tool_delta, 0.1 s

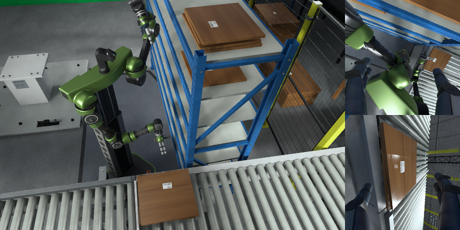R -72 1667 1025, 22 54 -82, 14 -84 -52, 126, tips 0 -75 146, 12 74 147, -12 74 147. L -167 899 1452, 11 99 4, 44 -1 -90, 126, tips 0 75 145, 12 -74 147, -12 -74 147. Camera 1864, 0 76 65, 100 0 0

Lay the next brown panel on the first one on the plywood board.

R501499500t500501500i500499501m500500500 L500500500
